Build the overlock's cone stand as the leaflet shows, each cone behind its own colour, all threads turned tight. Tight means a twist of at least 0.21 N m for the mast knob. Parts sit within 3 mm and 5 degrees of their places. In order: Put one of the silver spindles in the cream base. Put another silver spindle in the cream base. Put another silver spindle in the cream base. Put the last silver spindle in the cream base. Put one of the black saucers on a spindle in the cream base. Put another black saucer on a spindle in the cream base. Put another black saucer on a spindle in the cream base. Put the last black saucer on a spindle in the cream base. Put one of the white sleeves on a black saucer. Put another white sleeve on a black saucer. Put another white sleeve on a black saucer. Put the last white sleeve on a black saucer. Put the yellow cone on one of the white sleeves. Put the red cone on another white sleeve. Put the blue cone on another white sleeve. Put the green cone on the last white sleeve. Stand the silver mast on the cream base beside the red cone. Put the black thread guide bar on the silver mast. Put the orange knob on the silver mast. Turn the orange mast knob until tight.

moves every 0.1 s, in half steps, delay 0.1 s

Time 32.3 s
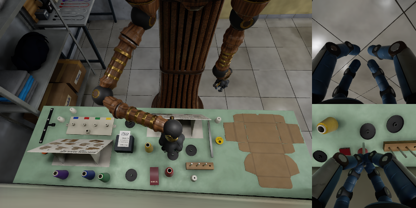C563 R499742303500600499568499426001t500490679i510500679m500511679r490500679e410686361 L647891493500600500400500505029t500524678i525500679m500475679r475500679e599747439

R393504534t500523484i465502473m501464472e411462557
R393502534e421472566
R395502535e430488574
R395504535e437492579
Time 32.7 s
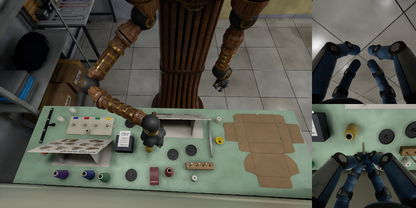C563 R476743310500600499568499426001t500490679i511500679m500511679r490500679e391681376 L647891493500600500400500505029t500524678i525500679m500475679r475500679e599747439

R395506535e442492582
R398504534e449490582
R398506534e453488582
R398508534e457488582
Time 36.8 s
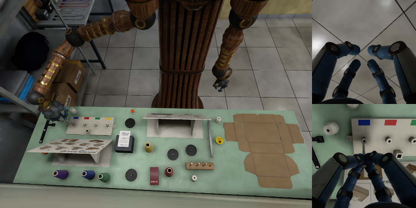C563 R317768359500600500568500426001t500491679i510500679m500511679r490500679e367671447 L647891493500600500400500505029t500524678i525500679m500475679r475500679e599747439

R504518502
R502518501
R501518503
R499520502
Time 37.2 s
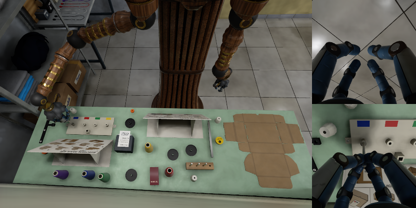C563 R318773359500600500568500426001t500491679i510500679m500511679r490500679e368674446 L647891493500600500400500505029t500524678i525500679m500475679r475500679e599747439

R499518502
R501510503
hold
hold
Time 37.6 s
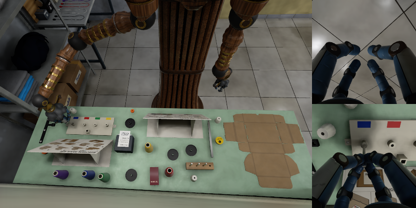C563 R317776359500600500568500426001t500491679i510500679m500511679r490500679e369675445 L647891493500600500400500505029t500524678i525500679m500475679r475500679e599747439

Rt500512493i481501488m501479487r518500489
Rt500500499i499500500m500499500r501500500
Rt500499500i501500500m500501500r499500500
Rt500499500i501500500m500501500r499500500
Rt500499499i501500499m500502499r498500499
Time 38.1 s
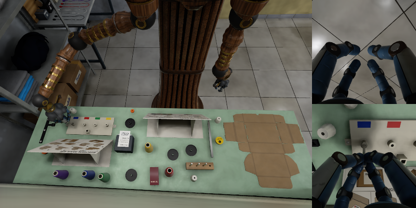C563 R317776360500600500568500426005t500488679i513500680m500513680r488500679e369675445 L647891493500600500400500505029t500524678i525500679m500475679r475500679e599747439

Rt500498499i502500499m500502499r498500499
Rt500492500i508500499m500507499r492500499
Rt500491500i509500499r492500500
Rt500494500i506500500m500505500r494500500
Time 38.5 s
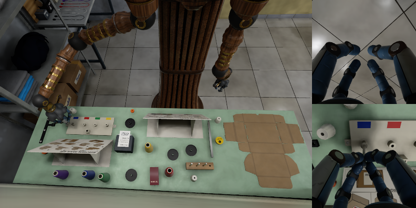C563 R317776360500600500568500426017t500482679i518500678m500518679r482500678e369676445 L647891493500600500400500506029t500524678i525500679m500475679r475500679e599747439

Ri502500501m500502500r498500501
R502484501e496488500
R502462501e491476505
R509436500e489466515
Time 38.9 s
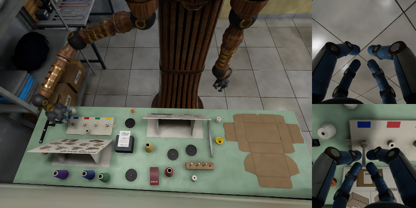C563 R317774359500600500568500426021t500480678i521500679m500520679r480500679e368674446 L647891493500600500400500505029t500524678i525500679m500475679r475500679e599747439

R522416494
R547422483
R577448475
R595474468e499498502
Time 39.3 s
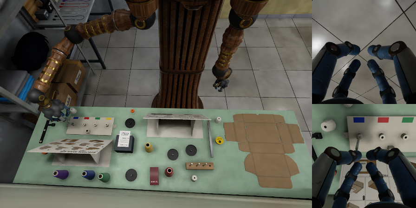C563 R325758357499600500568500426021t500480678i520500679m500520679r480500679e366667450 L647891493500600500400500505029t500524678i525500679m500475679r475500679e599746439

R602490462e500500496
R604496463
R606498463
R606496463
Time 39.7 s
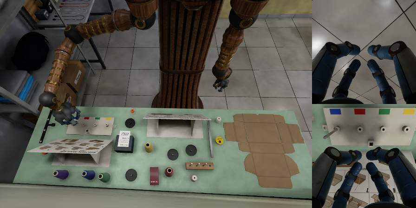C563 R347756349499600500568501426021t500480678i520500679m500520679r480500679e366667450 L647891493500600500400500505029t500524678i525500679m500475679r475500679e599746439

R605496465e501510474
R602496466
R603496464
R602496466
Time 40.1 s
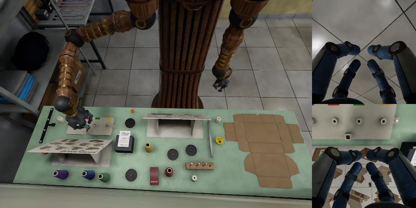C563 R372756340499600500568500426021t500480678i520500679m500520679r480500679e367671443 L647891493500600500400500505029t500524678i525500679m500475679r475500679e599747439

R602496466501500498500e505516454
R603496464e505512450
R603496464e506514446
R602496466e510518443
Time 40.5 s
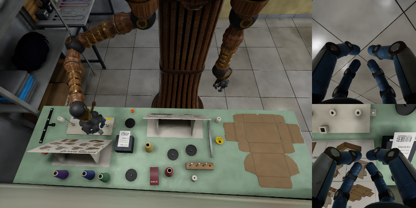C563 R395755332500600500567500426021t500480678i520500679m500520679r480500679e368674432 L647891493500600500400500505029t500524678i525500679m500475679r475500679e599746439

R602496466e513520440
R602496466e516518435
R604496467e519518432
R602496466e522518429
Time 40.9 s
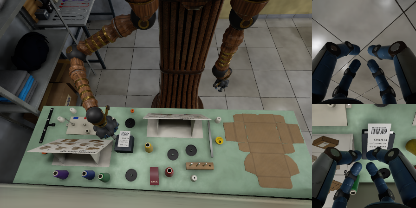C563 R415755325500600500567500426021t500480678i520500679m500520679r480500679e371677421 L647891493500600500400500505029t500524678i525500679m500475679r475500679e599747439

R602494466
R603494464
R602496466
R604496467e539514421
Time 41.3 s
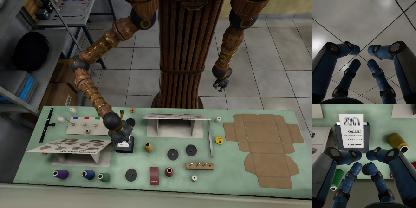C563 R437754317500600500567500426021t500480678i520500679m500520679r480500679e377682404 L647891493500600500400500505029t500524678i525500679m500475679r475500679e599747439

R602496466e544512421
R602496466e548512421
R602496466e554512423
R602496466e557508425
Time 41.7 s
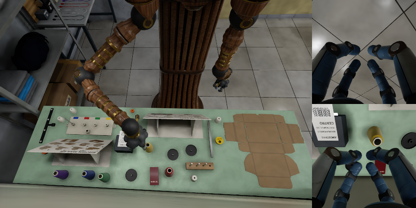C563 R463754308500600501567501426021t500480678i520500679m500520679r480500679e390685382 L647891493500600500400500505029t500524678i525500679m500475679r475500679e599747439

R602494466e561506426
R602496466e564506428
R602496466e568504429
R601496468e571500433
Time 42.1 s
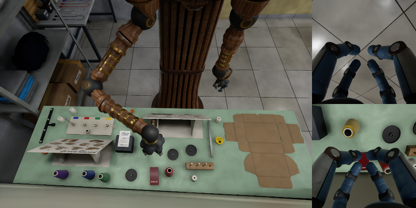C563 R485753300500600501567501426021t500480678i520500679m500520679r480500679e405686365 L647891493500600500400500505029t500524678i525500679m500475679r475500679e599747439

R600496467e576498437
R600496465e579496441
R602496466e581496444
R600496467e584494447
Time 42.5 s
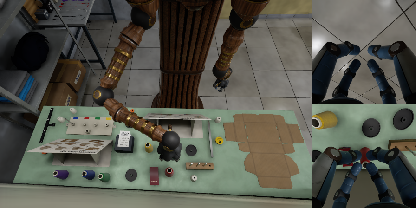C563 R505753293500600501567501426021t500480678i520500679m500520679r480500679e418685354 L647891493500600500400500505029t500524678i525500679m500475679r475500679e599746439

R600496467e587490451
R598496467e587486455
R592494469496502498500e585486461
R575494474
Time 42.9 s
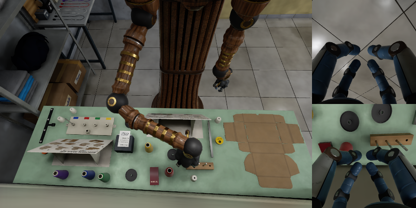C563 R530752285499600501567501426021t500480678i520500679m500520679r480500679e443682341 L647891493500600500400500505029t500524678i525500679m500475679r475500679e599746439

R552496481
R528498491
R508498497t500501501
hold
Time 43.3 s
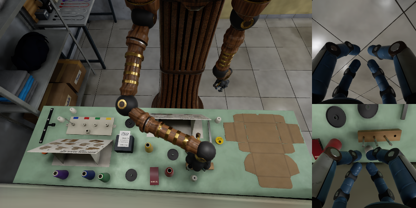C563 R538752282500600500567500426021t500480678i520500679m500520679r480500679e451681338 L647891493500600500400500505029t500524678i525500679m500475679r475500679e599747439

hold
hold
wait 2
R496498505
R494498504
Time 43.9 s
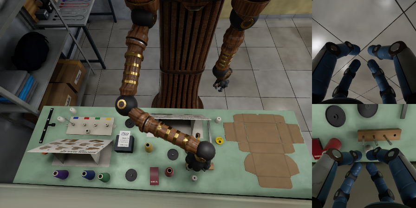C563 R538752282500600500567500426020t500481679i520500679m500520679r480500679e450681338 L647891493500600500400500505029t500524678i525500679m500475679r475500679e599747439

hold
hold
hold
R499524502
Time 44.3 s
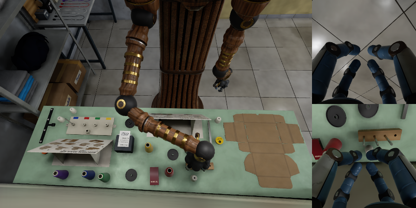C563 R538752282500600500567500426020t500481679i520500679m500520679r480500679e450681338 L647891493500600500400500505029t500524678i525500679m500475679r475500679e599747439

R499550502
R499566502e511522509
R497568501
R498564504
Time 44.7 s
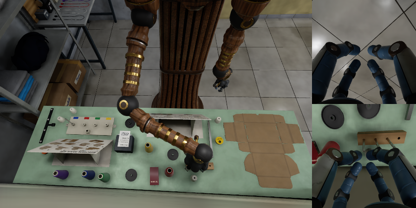C563 R538765282500600500567500426020t500481679i520500679m500520679r480500679e452686340 L647891493500600500400500505029t500524678i525500679m500475679r475500679e600746439

R498554504
R498544504
R499534502
R497518501
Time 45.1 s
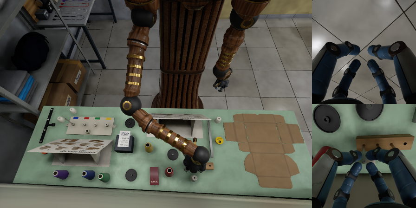C563 R538776282500600500567500426020t500481679i520500679m500520679r480500679e454691343 L647891493500600500400500505029t500524678i525500679m500475679r475500679e600746439

hold
hold
hold
Rt500504500i497500500m500498500r503500500
Rt500506500i495500500m500495500r505500500
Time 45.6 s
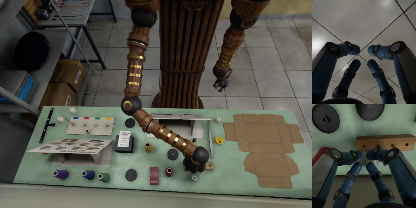C563 R537777282500600500567500426020t500481679i520500679m500520679r480500679e454691343 L647891493500600500400500505029t500524678i525500679m500475679r475500679e600746439

Ri494500500r506500500
Rt500506499i494500499m500495500r506500499
Rt500506500i494500500m500495500r506500500
Rt500506500i494500500m500495500r506500500
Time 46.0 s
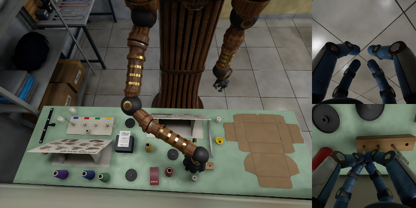C563 R538777282500600500567500426007t500488679i514500679m500515679r487500679e454691343 L647891493500600500400500505029t500524678i525500679m500475679r475500679e600746439

Rt500504500i494500500m500497500r506500500
Rt500506497i492500496m500493496r507500496
Rt500515490i479500486m500479486r521500486
Rt500523484i468500475m500467476r532500475
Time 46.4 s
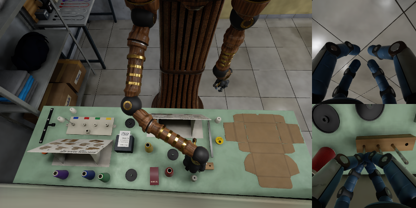C563 R538777282500600500567500426004t500490680i512500680m500514680r489500680e454691343 L647891493500600500400500505029t500524678i525500679m500475679r475500679e600746439

R499494502t500525482i465500472m500464473r535500472
R499472502e495484491
R497446503e489474486
R489420506m500464473e480470487
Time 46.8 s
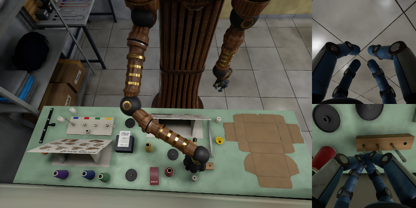C563 R538773282500600500567500426001t500492678i510500679m500513679r490500679e453690342 L647891493500600500400500505029t500524678i525500679m500475679r475500679e600746439

R478408510r534500474e467468490
R448422523e442478503
R421444535e421492520
R405464543e410502535
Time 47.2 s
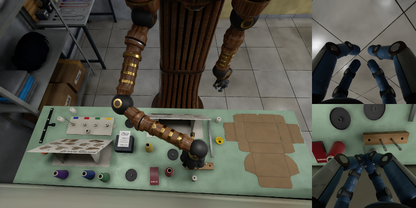C563 R527754286500600499567499426001t500492678i510500679m500513679r490500679e439684343 L647891493500600500400500506029t500524678i525500679m500475679r475500679e599747439

R399476550e409504543
R401482552e411506548
R404482554t500523484i466502474e414504552
R403484556e419504556
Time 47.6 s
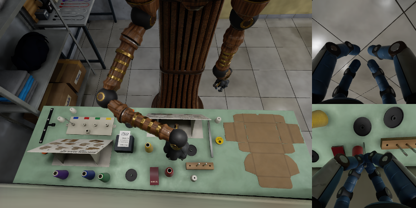C563 R506750297501600498567498426001t500492678i510500679m500513679r490500679e418685354 L647891493500600500400500505029t500524678i525500679m500475679r475500679e599746439

R403482558e421500561
R404482558e423498565
R406482559e426496568
R406486559e428494573
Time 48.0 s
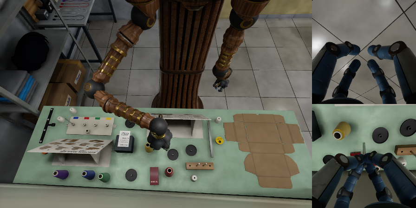C563 R485746309501600499567499426001t500492678i510500679m500513679r490500679e400685370 L647891493500600500400500505029t500524678i525500679m500475679r475500679e599747439

R406486559
R406492559
R406498559
R406504559
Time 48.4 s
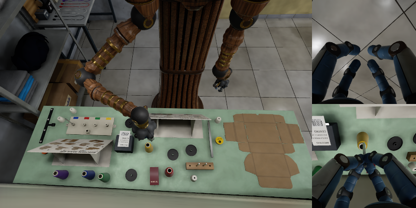C563 R464744322501600499567499426001t500492678i510500679m500513679r490500679e385685390 L647891493500600500400500505029t500524678i525500679m500475679r475500679e599747439

R406506559e448486597
R404508558e452480599
R405508557
R406508555
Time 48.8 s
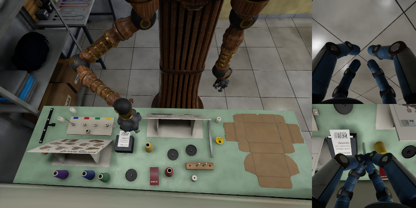C563 R445746333501600499567499426001t500492678i510500679m500513679r490500679e376683407 L647891493500600500400500505029t500524678i525500679m500475679r475500679e599747439

R405508552
R404508550i466502473m501464472r534501474
R405506548
R403506547
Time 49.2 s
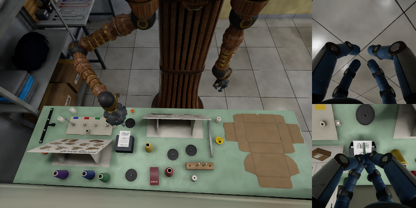C563 R421748345501600499567499426001t500492678i510500679m500513679r490500679e369678436 L647891493500600500400500505029t500524678i525500679m500475679r475500679e599747439

R403508542e491468581
R400508539e495468572
R399506536
R397506531
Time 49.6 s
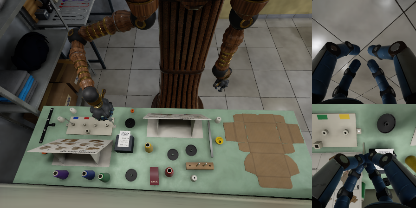C563 R398750354501600500567499426001t500492678i510500679m500513679r490501679e368672453 L647891493500600500400500505029t500524678i525500679m500475679r475500679e599746439

R397508527
R396508522
R394508517
R394508512e497482512
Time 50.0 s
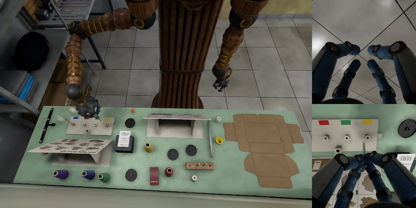C563 R377752359501600500567499426001t500492678i510500679m500513679r490501679e369669461 L647891493500600500400500505029t500524678i525500679m500475679r475500679e599746439

R394508508t500522484i466503473e495482502
R394506503e494488493
R396510498e495496482
R410530495e497506477
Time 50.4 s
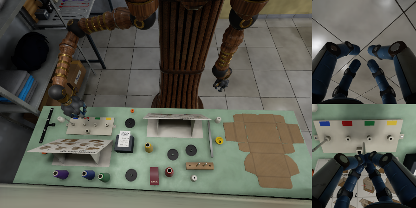C563 R353755360501600500567499426001t500492678i510500679m500513679r490501679e368666461 L647891493500600500400500506029t500524678i525500679m500475679r475500679e599747439

R430548495
R460548498
R486538496
R500520500
